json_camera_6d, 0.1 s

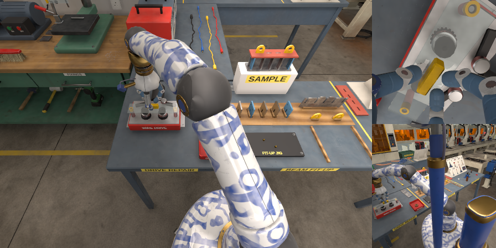R -136 -84 724, 1 62 79, -1 -79 62, 24, tips 0 -25 146, 13 12 144, -13 12 144. Base. Camera 1522, 0 -59 -81
{"arm": {"position": [-0.136, -0.084, 0.724], "rotation": [-1.000, 0.011, 0.001, -0.008, -0.786, 0.618], "gripper": 0.024, "thumb": [0.000, -0.025, 0.146], "index": [0.013, 0.012, 0.144], "middle": [-0.013, 0.012, 0.144]}, "base": [0.000, 0.000, 0.000]}

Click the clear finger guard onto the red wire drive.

{"arm": {"position": [-0.136, -0.101, 0.701], "rotation": [-1.000, 0.009, -0.002, -0.008, -0.794, 0.607], "gripper": 0.040, "thumb": [0.000, -0.030, 0.146], "index": [0.023, 0.014, 0.146], "middle": [-0.024, 0.015, 0.146]}, "base": [0.000, 0.000, 0.000]}
